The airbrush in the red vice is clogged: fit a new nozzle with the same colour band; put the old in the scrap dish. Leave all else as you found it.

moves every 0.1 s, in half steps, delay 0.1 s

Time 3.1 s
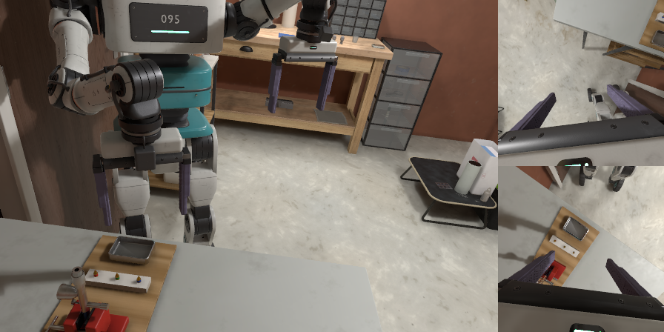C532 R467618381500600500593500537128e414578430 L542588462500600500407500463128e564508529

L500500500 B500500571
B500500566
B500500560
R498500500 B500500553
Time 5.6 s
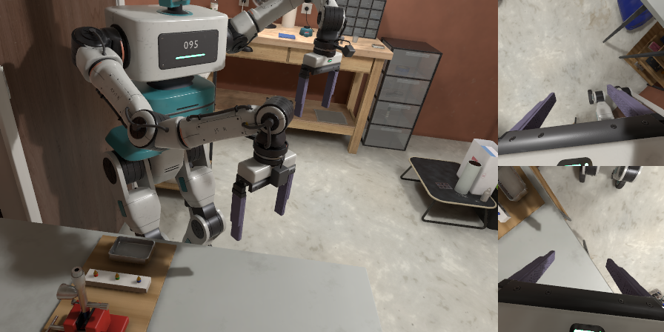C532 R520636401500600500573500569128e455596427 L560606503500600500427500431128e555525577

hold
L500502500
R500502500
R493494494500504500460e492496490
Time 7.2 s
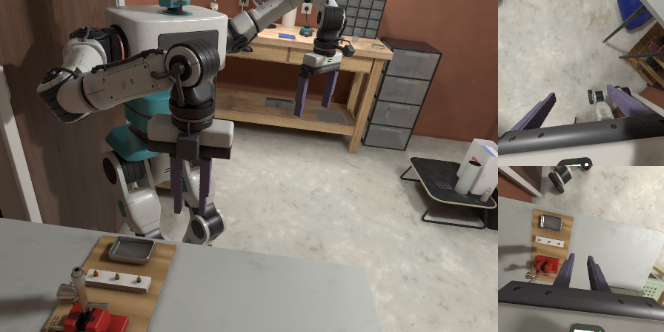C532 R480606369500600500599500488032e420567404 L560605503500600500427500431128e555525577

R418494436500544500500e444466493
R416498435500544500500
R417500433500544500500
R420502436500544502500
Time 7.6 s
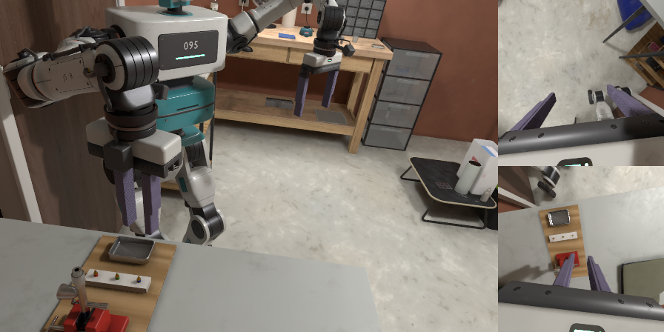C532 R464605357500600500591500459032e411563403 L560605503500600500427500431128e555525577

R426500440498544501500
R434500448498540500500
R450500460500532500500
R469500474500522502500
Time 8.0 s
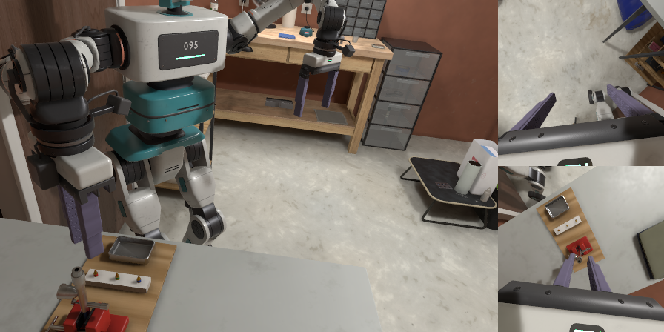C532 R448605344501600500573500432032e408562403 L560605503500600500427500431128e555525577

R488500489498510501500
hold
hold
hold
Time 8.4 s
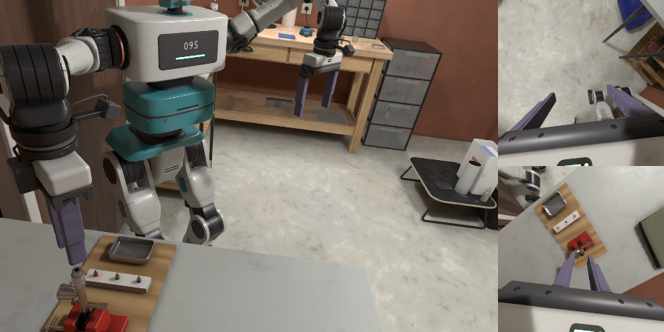C532 R445605342500600500568500427032e408561403 L560605503500600500427500431128e555525577

hold
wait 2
R500506500500524500500
R502510500500552500500
R502514499500576500500
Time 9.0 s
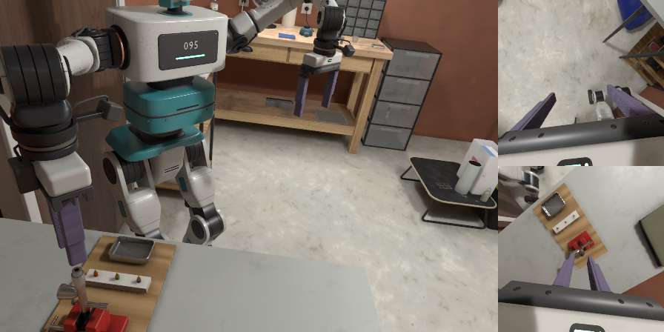C532 R445606342500600500563500422032e408561403 L560605503500600500427500431128e555525577

R502516499500594500500e498504500
R500514500500600500500
R500512500500598500500
R502510500500582500500
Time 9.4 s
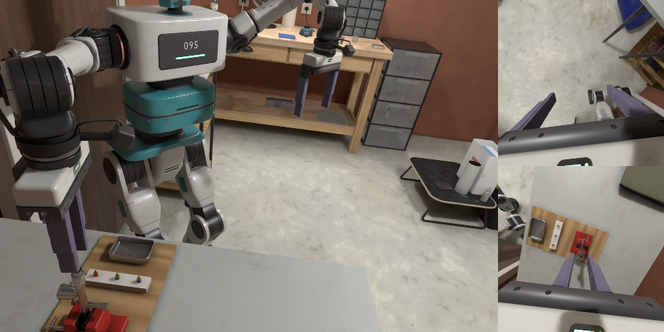C532 R445609342500600500491500400032e408563403 L560605503500600500427500431128e555525577

R502508500500562500500
R500504500500534500500
hold
hold
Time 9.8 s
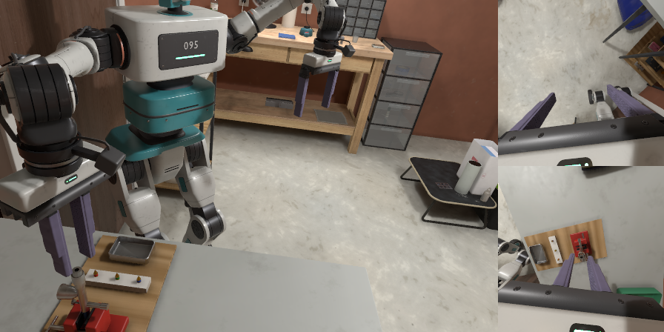C532 R446610342500600500454500411032e408564403 L560605503500600500427500431128e555525577

hold
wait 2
R500520500
R499540498
R499546498
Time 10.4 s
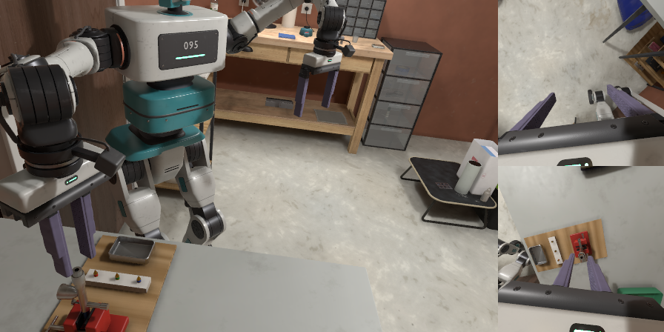C532 R446613342499600500455500411032e407567403 L560605503500600500427500431128e555525577

R499538498
R498522500
hold
hold
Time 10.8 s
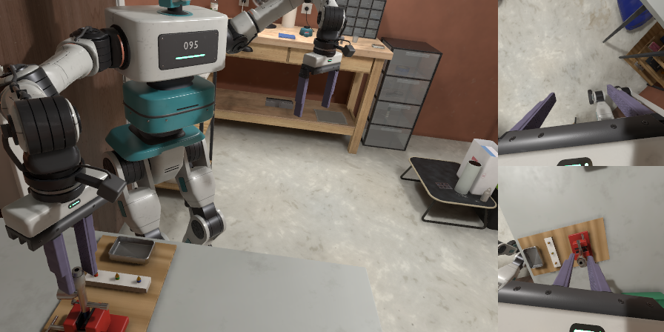C532 R445620341499600500455500411032e406569403 L560605503500600500427500431128e555525577

R500498500500500500468
hold
hold
hold
hold
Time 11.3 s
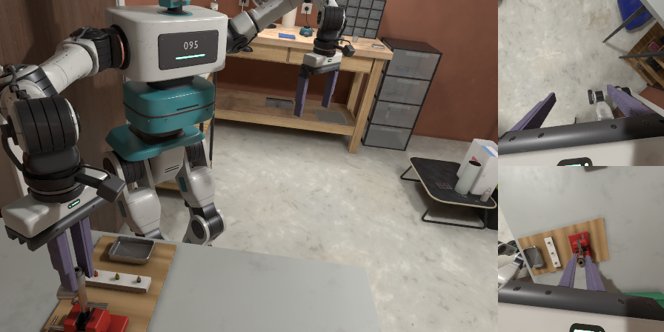C532 R445620342499600500455500411017e406569403 L560605503500600500427500431128e555525577

hold
R502500500500494498500
R502500500500458498500
R500500500500418500500e494494499
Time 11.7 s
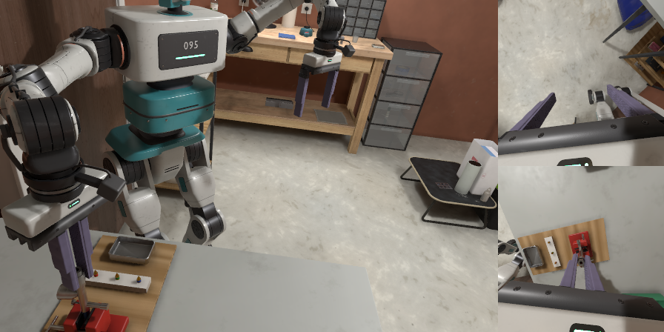C532 R445620342500600500467500405017e405569403 L560605503500600500427500431128e555525577

R500500500500400500500
R500500500500398500500
R502500500500398500500
R502500500500398500500
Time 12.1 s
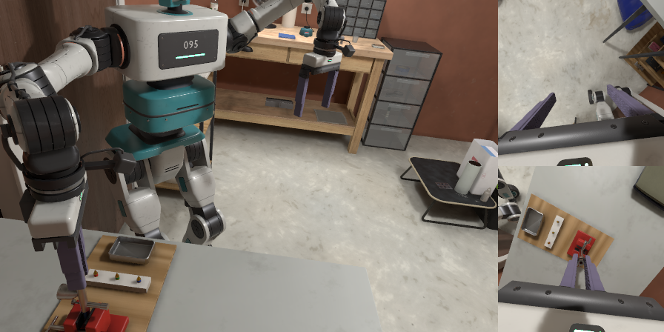C532 R445620342500600500534500406017e405569403 L560605503500600500427500431128e555525577

R502500500500398500500
R500500500500398500500e498492500 Le498500500
R500500500500398500500
R500502500500398500500
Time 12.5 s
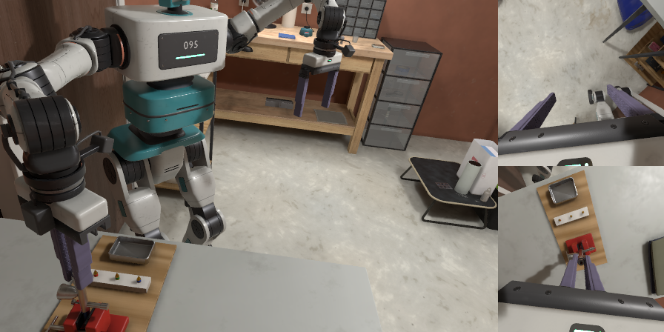C532 R445620341500600500594500467017e404568403 L560605503500600500427500431128e555525577

R500502500500398500500
R500502500500398500500
R500502500500398500500
R500502500500398500500e498492501
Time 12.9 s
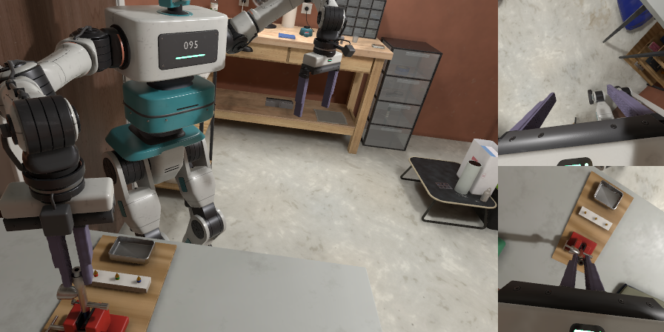C532 R445620341500600500594500534017e404568403 L560605503500600500427500431128e555525577

R500502500500398500500
R500502500500398500500
R500502500500398500500
R500502500500398500500
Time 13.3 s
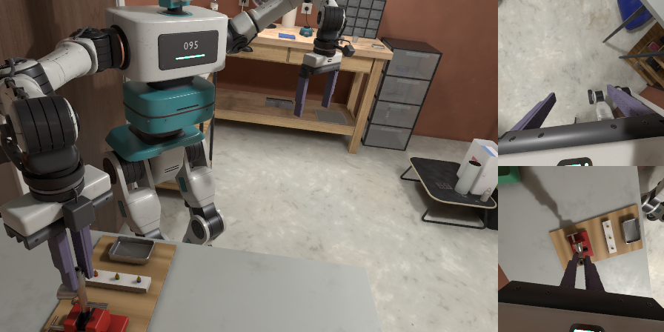C532 R445620341500600500542500591017e404567403 L560605503500600500427500431128e555525577

R500502500500398500500
R500502500500398500500
R500502500500398500500
R500502500500398500500e498494501
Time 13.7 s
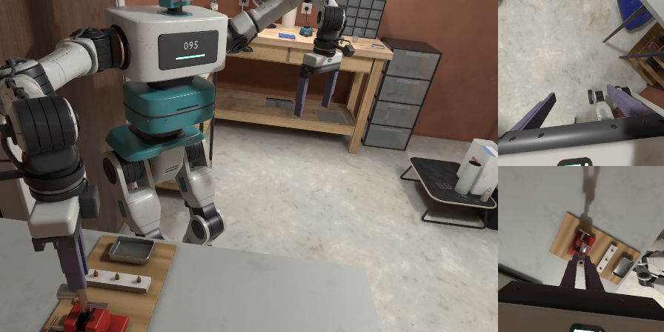C532 R445620342500600500456500590017e404567403 L560605503500600500427500431128e555525577

R500502500500398500500
R500502500500398500500
R500502500500398500500
R500502500500398500500
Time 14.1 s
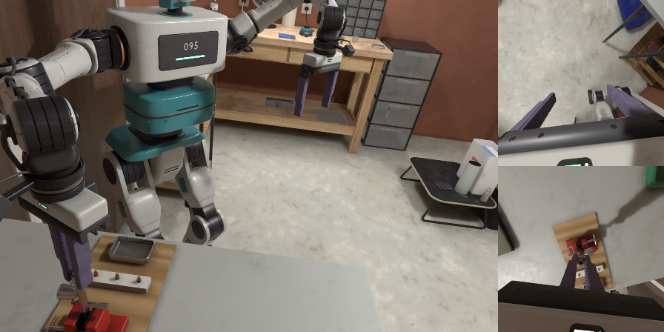C532 R445620342500600500409500542017e404566403 L560605503500600500427500431128e555525577

R500502498500398500500
R500502498500404500510e498492501
R500502500500442500508
R500502500500480500500
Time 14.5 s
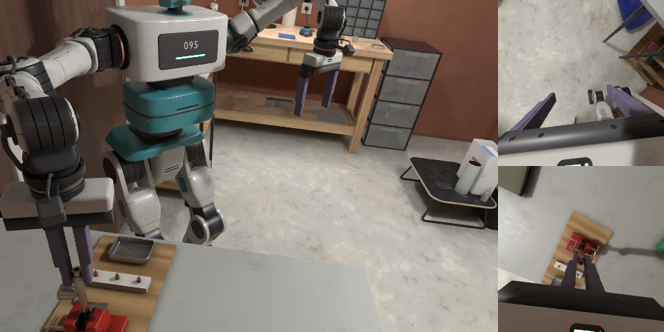C532 R445620342500600500405500470019e404565403 L560605503500600500427500431128e555524577

hold
hold
hold
hold
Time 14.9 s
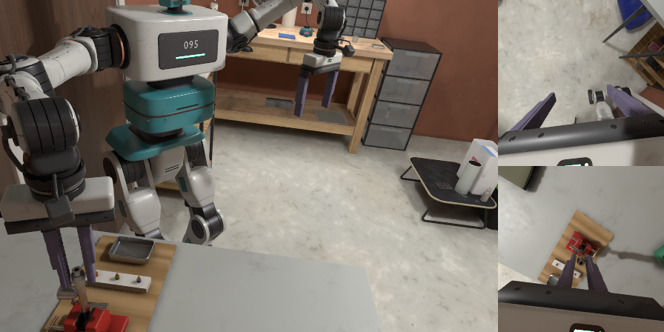C532 R445620342500600500405500468025e404565403 L560605503500600500427500431128e555525577

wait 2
R500500498500544500500
R500500498500588500500
R500500500500600500500
R500500500500602500500
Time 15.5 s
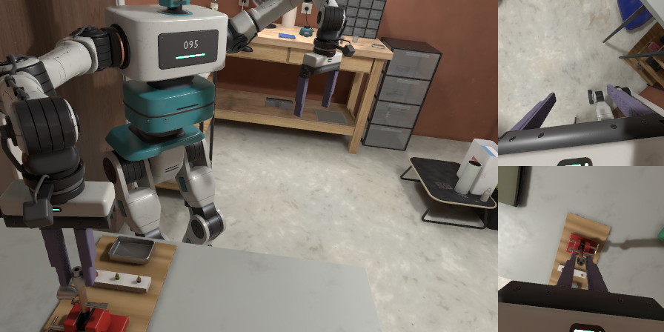C532 R445620341500600500401500510025e404566403 L560605503500600500427500431128e555525577

R500500500500602500500
R502500500500602500500
R500500502500602500500e496494499
R500500502500602500500
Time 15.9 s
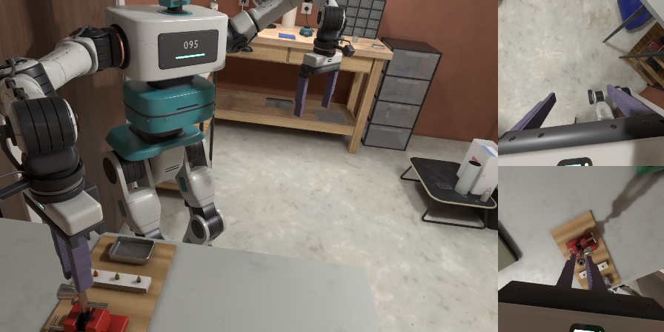C532 R445620341500600500430500571025e405567403 L560605503500600500427500431128e555525577

R498498500500602500500
R500500500500602500500
R502500500500602500500
R500500500500602500500
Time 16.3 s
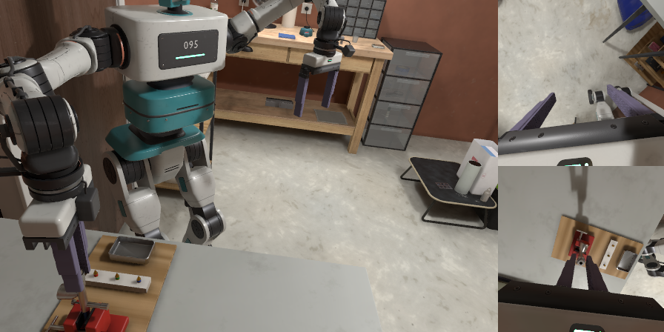C532 R445620341500600500501500600025e404567403 L560605503500600500427500431128e555525577

R500500500502602500500
R500500500502600500500
R500500500500600500500e500496500
R500500500500602500500
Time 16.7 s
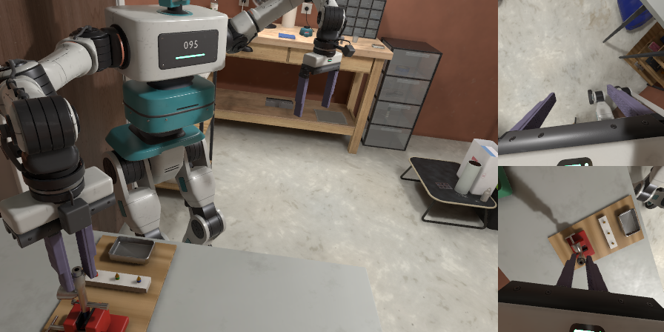C532 R445620341500600500577500563025e404567403 L560605503500600500427500431128e555525577

R500498500500602500500
R500500500500602500500
R500502500500602500500
R500500500500602500500
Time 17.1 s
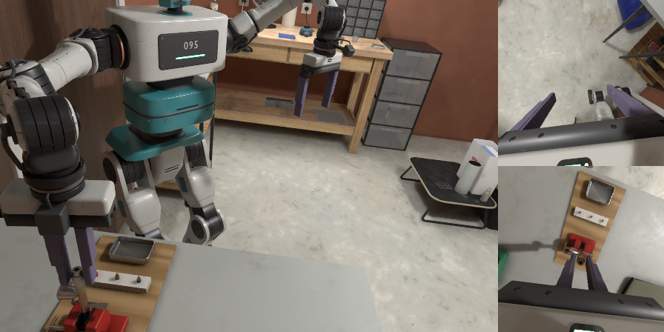C532 R445620341500600500600500500025e405568403 L560605503500600500427500431128e555525577

R500500500500602500500e500498502
R500500500500602500500
R500498500500602500500
R500500500500602500500
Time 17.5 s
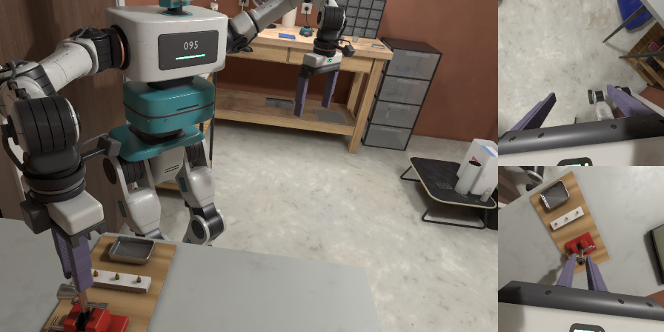C532 R445620341500600500570500429025e405568403 L560605503500600500427500431128e555525577

R500500500500602500500
R500500500500602500500e498502500
R500500500500602500500
R500500500500594500500
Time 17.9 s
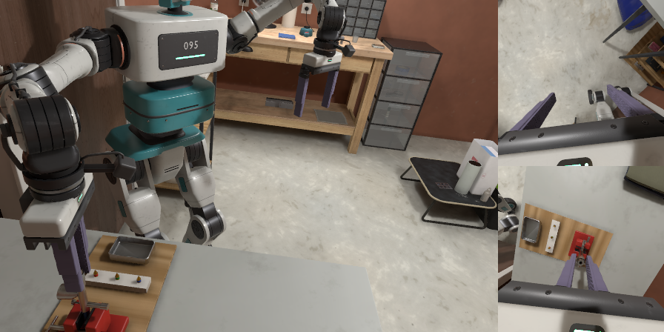C532 R445620341500600500489500401025e406569403 L560605503500600500427500431128e555524577

R500502500500558500500
R500500500
hold
R500500500500500500475
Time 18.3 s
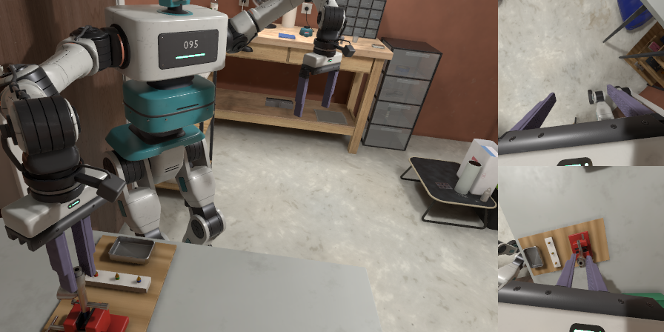C532 R445620341500600500455500411025e406569403 L560605503500600500427500431128e555524577

hold
hold
hold
hold
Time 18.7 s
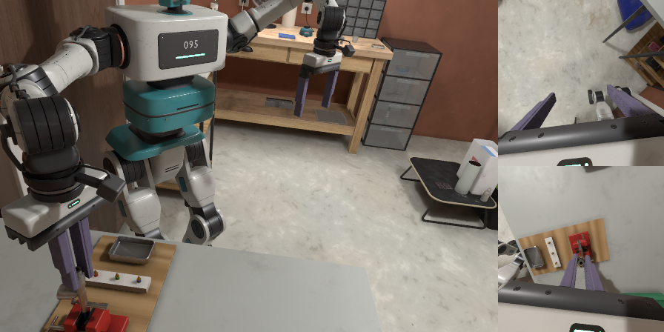C532 R445620341500600500455500411017e406569403 L560605503500600500427500431128e555524577

hold
R500500500500492500500
R500500500500456500500
R500500500500418500500e494492501 Le498500500
R500500500500402500500
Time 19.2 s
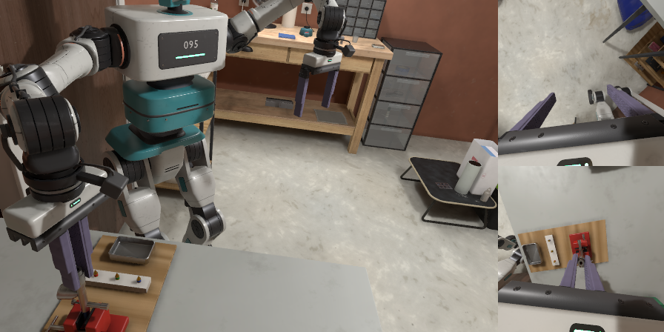C532 R445620342500600500469500405017e406569403 L560605503500600500427500431128e555524577

R500500500500398500500
R500500500500398500500
R500500500500398500500
R500500500500398500500
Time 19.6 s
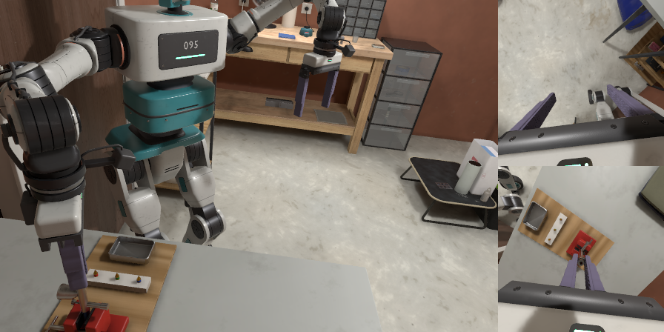C532 R445620342500600500544500410017e405568403 L560605503500600500427500431128e555524577

R500500500500398500500
R500500500500398500500e498494501
R500500498500398500500 Le502506500
R500500498500398500500
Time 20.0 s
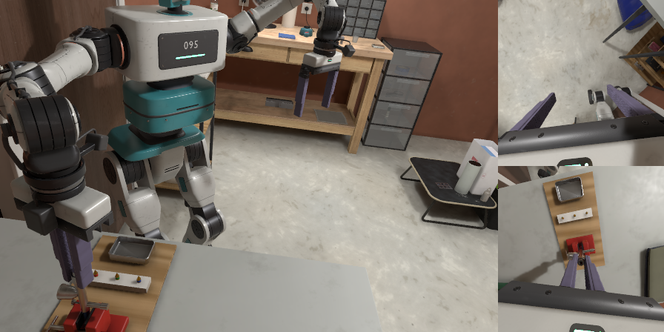C532 R445620342500600500597500477017e405568403 L560605503500600500427500431128e555525577

R500500498500398500500
R500500500500398500500e496492501
R500500500500400500500
R500500498500400500500
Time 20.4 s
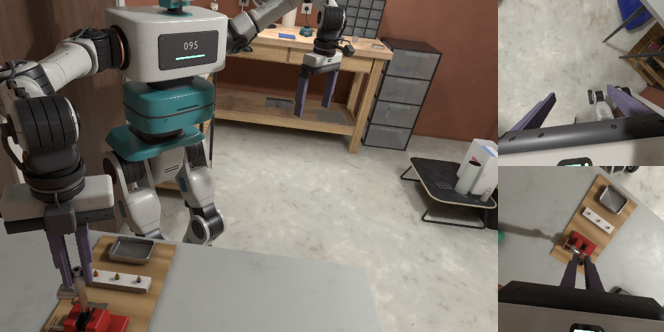C532 R445620342500600500590500544017e404567403 L560605503500600500427500431128e555525577

R500500498500398500500
R500500500500398500500
R502500500500398500500
R502500500500398500500
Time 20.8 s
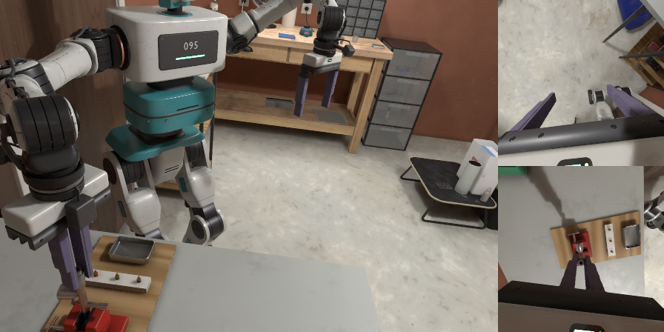C532 R445620342500600500533500595017e404567403 L560605503500600500427500431128e555525577

R502500500500398500500e500492500
R500500500500398500500
R500500500500398500500
R500500500500398500500
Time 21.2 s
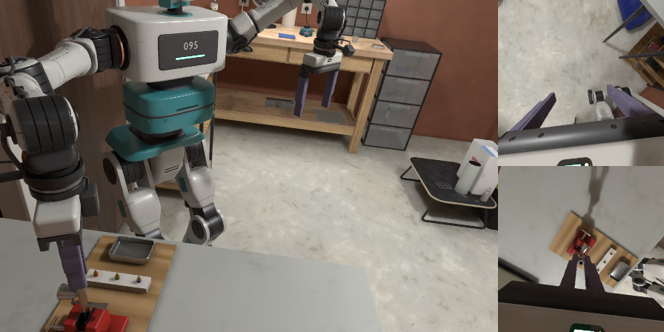C532 R445620341500600500448500585017e404566403 L560605503500600500427500431128e555525577

R502500500500398500500
R502500500500398500500
R500500500500398500500
R500500500500398500500e498494501
